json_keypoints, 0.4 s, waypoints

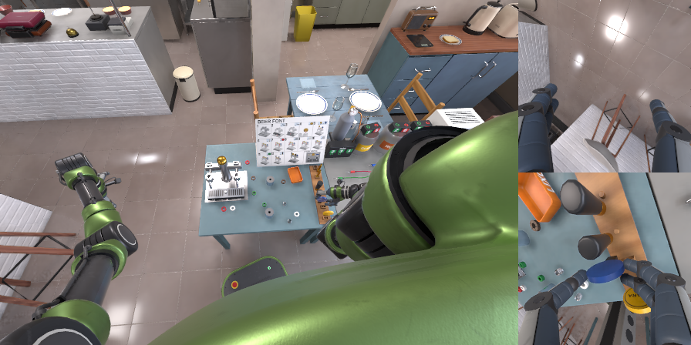R 312 -488 867, 23 25 -94, -63 -70 -34, 47, tips 0 -32 145, 12 34 147, -12 30 147. L 688 442 1045, 45 16 -88, -89 4 -45, 126, tips 0 75 145, 12 -74 147, -12 -74 147. Base. Head -23 60. Camera 95 -28 1819, 46 -20 -87, -40 -92 0
{"right": {"points": [284.6, -518.4, 980.0, 332.8, -464.7, 878.4, 290.7, -511.7, 855.7], "thumb": [0.0, -32.5, 145.3], "index": [11.5, 33.8, 147.0], "middle": [-11.5, 29.7, 146.6]}, "left": {"points": [634.0, 421.8, 1150.1, 622.6, 444.4, 1011.9, 753.0, 438.6, 1077.4], "thumb": [0.0, 75.2, 145.4], "index": [11.5, -74.1, 146.5], "middle": [-11.5, -74.1, 146.5]}, "base": [0.0, 0.0, 0.000], "head": [-0.409, 1.047]}

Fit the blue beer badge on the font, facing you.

{"right": {"points": [331.6, -452.7, 1019.8, 377.0, -397.7, 918.1, 339.2, -444.2, 896.1], "thumb": [0.0, -31.5, 145.3], "index": [11.5, 29.7, 146.8], "middle": [-11.5, 29.9, 146.9]}, "left": {"points": [634.1, 422.5, 1149.8, 622.6, 444.8, 1011.6, 753.1, 439.2, 1077.1]}, "base": [0.1, 0.0, 0.000]}
